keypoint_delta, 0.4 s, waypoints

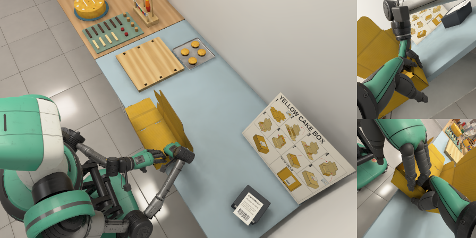R -37 1178 426, 8 99 -9, -60 13 79, 3, tips 17 41 123, 20 60 124, 4 58 124, -12 56 120, -27 57 109. L -118 1146 386, 32 94 15, -86 35 -38, 92, tips 15 8 124, 22 -99 126, 3 -100 126, -13 -102 122, -27 -100 105. Base. Camera 1965, 0 88 48, 100 1 0

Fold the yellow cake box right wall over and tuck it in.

R501513501497501500503500493t502531483i500485494m500491497r500498499l500500500 L497476505505499501496501499t500501500i491504500m508501500r500500500l500498500 B500500500
